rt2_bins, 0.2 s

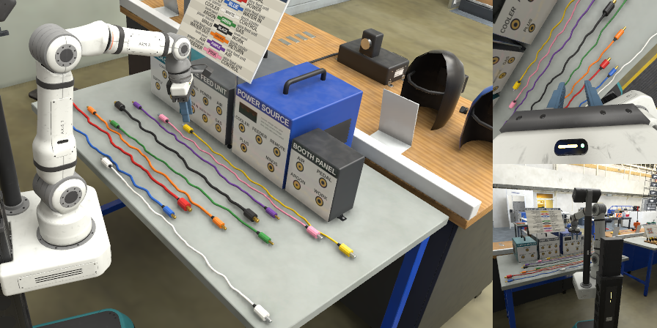R 463 142 259, 15 -8 -99, -45 -89 1, 37. Base. Camera 35 -1289 1162, 33 74 -59, 93 -36 7

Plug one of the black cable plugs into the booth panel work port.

0 149 106 108 125 121 110 169 128 128 128
